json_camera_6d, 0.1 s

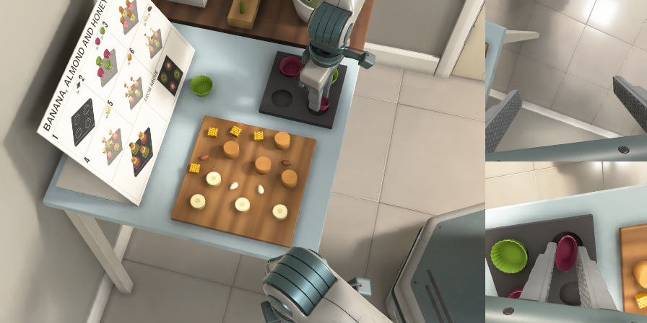R 171 -139 1478, 2 45 89, -53 76 -37, 28. L 75 264 1037, 2 45 89, 27 86 -44, 128. Base. Camera 1307, -2 -45 -89
{"right": {"position": [0.171, -0.139, 1.478], "rotation": [0.846, 0.468, -0.256, -0.533, 0.762, -0.368], "gripper": 0.028}, "left": {"position": [0.075, 0.264, 1.037], "rotation": [0.962, -0.254, 0.103, 0.273, 0.857, -0.438], "gripper": 0.128}, "base": [0.000, 0.000, 0.000]}

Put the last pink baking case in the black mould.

{"right": {"position": [0.171, -0.136, 1.482], "rotation": [0.846, 0.468, -0.255, -0.533, 0.762, -0.368], "gripper": 0.024}, "left": {"position": [0.075, 0.264, 1.037], "rotation": [0.962, -0.254, 0.104, 0.273, 0.857, -0.437], "gripper": 0.128}, "base": [0.000, 0.000, 0.000]}
